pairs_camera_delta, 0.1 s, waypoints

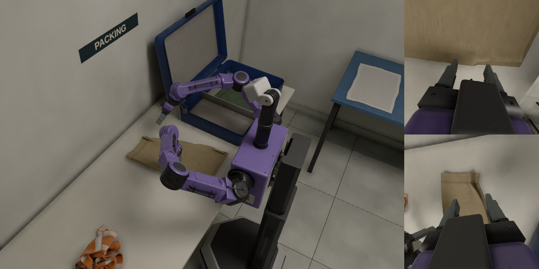R -228 -81 2043, -52 75 42, 19 -38 91, 63. L -148 121 1884, 3 60 80, 89 35 -29, 63. Base. Camera 1535, 5 -71 -70

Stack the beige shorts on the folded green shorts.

R: position x=+41 y=+13 z=+2 rotation rx=+8.3 ry=-7.3 rz=-12.5 grip=+2 | L: position x=+1 y=+6 z=+9 rotation rx=+0.1 ry=-0.2 rz=-0.2 | base forward=+0 left=+0 turn_left=+0.0
